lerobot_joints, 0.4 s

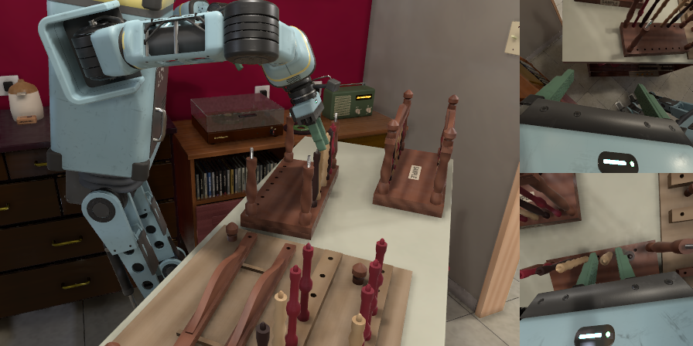R joints 112 31 -115 107 -111 74 -77, 500 -165 195, 40 -16 -90, -37 -93 1, 32. L joints 127 104 -109 137 96 -60 -7, 339 351 297, 49 -42 -76, -64 -76 0, 110. Torso joints 512. Base. Camera 265 -1178 585, 7 90 -42, 100 -7 2
{"right_j1.pos": 112.0, "right_j2.pos": 30.7, "right_j3.pos": -115.2, "right_j4.pos": 107.3, "right_j5.pos": -110.6, "right_j6.pos": 73.5, "right_j7.pos": -76.9, "right_grip.pos": 29, "left_j1.pos": 126.9, "left_j2.pos": 103.6, "left_j3.pos": -109.4, "left_j4.pos": 136.5, "left_j5.pos": 95.9, "left_j6.pos": -60.1, "left_j7.pos": -6.7, "left_grip.pos": 100, "t1.pos": 511.8, "forward.pos": 0.0, "left.pos": 0.0, "turn_left.pos": 0.0}

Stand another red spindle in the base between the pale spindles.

{"right_j1.pos": 117.4, "right_j2.pos": 42.2, "right_j3.pos": -115.3, "right_j4.pos": 110.3, "right_j5.pos": -107.4, "right_j6.pos": 74.0, "right_j7.pos": -86.5, "right_grip.pos": 29, "left_j1.pos": 126.9, "left_j2.pos": 103.6, "left_j3.pos": -109.5, "left_j4.pos": 136.5, "left_j5.pos": 95.9, "left_j6.pos": -60.1, "left_j7.pos": -6.8, "left_grip.pos": 100, "t1.pos": 511.8, "forward.pos": -0.1, "left.pos": 0.0, "turn_left.pos": 0.0}
